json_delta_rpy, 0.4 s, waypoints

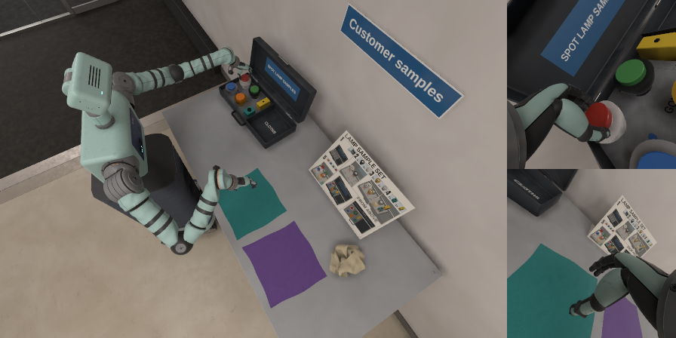R 466 -270 162, 0 -1 -100, 100 0 0, 66, tips 13 0 105, 18 78 106, 3 78 105. L 654 444 100, 0 1 -100, -100 -6 0, 44, tips 14 -10 105, 18 -67 106, 3 -67 105. Base. Camera 413 -684 1207, 10 42 -90, 96 -27 -2

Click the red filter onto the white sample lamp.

{"right": {"position": {"x": 0.0, "y": -0.2, "z": 0.0}, "thumb": {"thumb_x": 0.1, "thumb_y": 0.0, "thumb_z": 0.0}, "index": {"index_x": 0.0, "index_y": -0.1, "index_z": 0.0}, "middle": {"middle_x": 0.1, "middle_y": -0.1, "middle_z": 0.0}}, "left": {"position": {"x": 0.1, "y": 0.0, "z": -5.5}, "grip": 0.37, "thumb": {"thumb_x": 0.8, "thumb_y": -17.8, "thumb_z": -2.9}, "index": {"index_x": -0.6, "index_y": 10.7, "index_z": -1.2}, "middle": {"middle_x": 1.0, "middle_y": 6.7, "middle_z": -0.9}}}
